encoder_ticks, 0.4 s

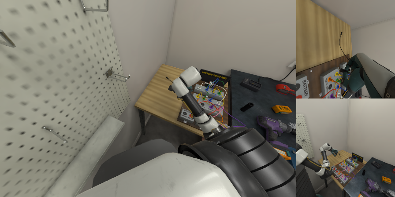R joints 3 35 126 -1 -106 8, 360 -445 181, -25 -48 -84, 96 -26 -14, 0, tips 18 36 106, 19 55 108, 7 45 63, -10 43 56, -22 42 51. Torso joints 422. Base. Head -22 53. Camera 61 -32 666, 55 -22 -81, -37 -93 0
2079,2444,3484,2039,839,2133,0,18,36,106,19,55,108,7,45,63,-10,43,56,-22,42,51,422,0,0,2048,1799,2655

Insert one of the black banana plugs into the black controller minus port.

1980,2517,3454,1905,862,2236,0,20,44,102,21,46,102,7,44,63,-10,42,56,-22,42,50,422,0,0,2048,1799,2655
